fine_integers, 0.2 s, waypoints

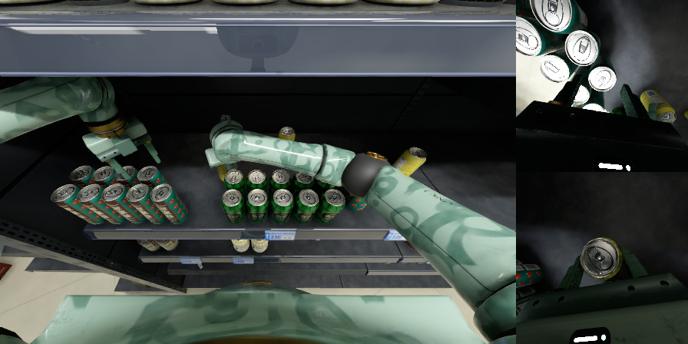R 487 109 108, 52 23 -82, 40 -92 0, 65. L 403 319 176, 0 0 -100, 71 -71 0, 71. Base. Head 0 50. Camera 89 2 525, 64 0 -77, 0 -100 0
48725,10919,10805,-28273,-5835,-8825,6487,40251,31923,17579,28972,12013,0,7136,0,0,0,5,8729

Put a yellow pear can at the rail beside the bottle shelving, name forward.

49554,6092,11152,-28614,-4886,-9062,5466,40225,31826,17603,28978,12021,20,7136,-4,-18,-2,-15,8721
